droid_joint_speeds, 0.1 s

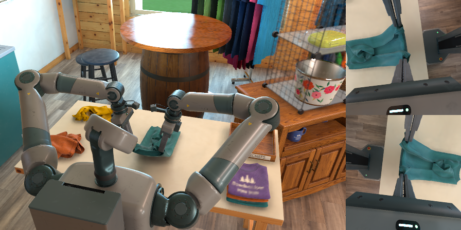R joints 125 34 -106 122 -59 66 -10, 459 -69 155, -2 24 -97, 100 -1 -2, 3. L joints 121 36 -100 122 -62 71 -8, 460 72 155, -1 -24 -97, -100 1 1, 2. Torso joints 528. Base. Camera -588 -347 1045, 82 18 -55, 23 -97 2

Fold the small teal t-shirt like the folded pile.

[0.06, -0.04, 0.09, -0.34, 0.28, 0.26, -0.23, 0.98, 0.05, -0.07, 0.09, -0.37, 0.27, 0.27, -0.24, 0.99, 0.000, 0.000, 0.000, 0.00]
